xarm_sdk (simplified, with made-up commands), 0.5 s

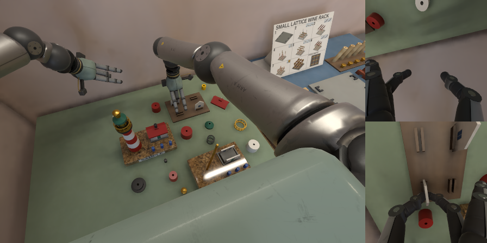R 674 -194 858, -8 1 -100, -100 1 8, 0, tips 0 -8 145, 23 98 134, 0 8 146, -23 98 133. L 763 117 1031, 51 -24 -83, 39 92 -3, 61, tips 0 40 145, 23 -98 133, 0 -39 147, -23 -96 135. Base. Head -21 57. Camera 123 -24 1531, 50 -19 -84, -36 -93 0
right.set_servo_cartesian([674.3, -193.6, 858.1, 175.4, 0.3, -90.3])
right.set_gripper_position(0)
right.move_thumb(0.0, -8.4, 144.6)
right.move_index(23.0, 97.7, 133.6)
right.move_middle(0.0, 7.9, 146.3)
right.move_ring(-23.0, 97.8, 132.9)
left.set_servo_cartesian([763.1, 116.7, 1030.7, -178.2, 34.2, 158.1])
left.set_gripper_position(413)
left.move_thumb(0.0, 40.1, 144.8)
left.move_index(23.0, -98.1, 133.1)
left.move_middle(0.0, -38.9, 146.9)
left.move_ring(-23.0, -95.5, 135.2)
base.move(0.0, 0.0, 0.0)
head.move(-20.9, 57.2)

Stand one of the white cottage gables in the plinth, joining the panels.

right.set_servo_cartesian([672.0, -194.1, 882.3, 175.5, 0.3, -90.1])
right.move_thumb(0.0, 12.1, 133.6)
right.move_index(23.0, 88.0, 140.3)
right.move_middle(0.0, -23.0, 127.4)
right.move_ring(-23.0, 85.5, 141.1)
left.set_servo_cartesian([763.2, 116.7, 1030.7, -178.3, 34.2, 158.0])
left.set_gripper_position(410)
left.move_thumb(0.0, 40.2, 145.1)
left.move_index(23.0, -101.8, 129.5)
left.move_middle(0.0, -38.8, 147.0)
left.move_ring(-23.0, -99.5, 131.6)
